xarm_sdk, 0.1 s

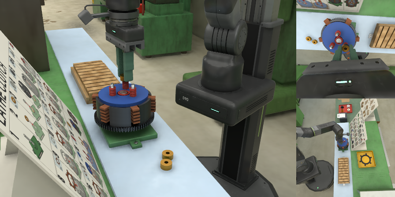R 546 34 143, 0 0 -100, -26 -96 0, 23. Base. Camera 1024 593 429, -64 -64 -43, -71 70 0
arm.set_servo_cartesian([545.9, 34.1, 143.3, -180.0, 0.0, -15.3])
arm.set_gripper_position(181)
base.move(0.0, 0.0, 0.0)

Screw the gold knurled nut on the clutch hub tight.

arm.set_servo_cartesian([546.1, 33.8, 142.7, -180.0, 0.0, -45.5])
arm.set_gripper_position(120)
base.move(0.1, 0.0, 0.0)
